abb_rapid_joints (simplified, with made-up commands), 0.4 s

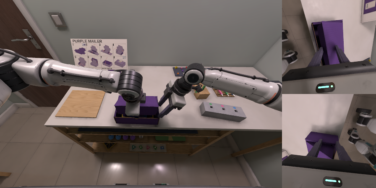R joints 73 44 -82 106 85 -72 -28, 447 -103 867, 4 32 -95, -100 4 -3, 60. L joints 91 20 -98 114 65 -84 5, 443 26 905, 38 -1 -93, 93 -3 38, 54. Torso joints 359. Base. Head 0 48. Camera 147 0 1327, 67 0 -74, 0 -100 0
T_ROB_R: MoveAbsJ [73.1,43.7,-82.2,106.0,84.5,-71.9,-27.9], v10, fine, tool0;
T_ROB_R: g_MoveTo 59.7;
T_ROB_L: MoveAbsJ [90.8,19.7,-98.4,113.7,65.2,-83.8,4.9], v10, fine, tool0;
T_ROB_L: g_MoveTo 53.8;
Set_torso [359.4];
Set_base [0.0,0.0,0.0];
Set_head [0.1,48.1];

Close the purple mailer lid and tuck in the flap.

T_ROB_R: MoveAbsJ [72.6,43.5,-82.9,106.2,82.9,-71.4,-27.4], v20, fine, tool0;
T_ROB_R: g_MoveTo 59.9;
T_ROB_L: MoveAbsJ [89.2,19.0,-102.2,118.0,55.8,-84.4,11.6], v50, fine, tool0;
T_ROB_L: g_MoveTo 52.1;
Set_head [-0.1,48.0];
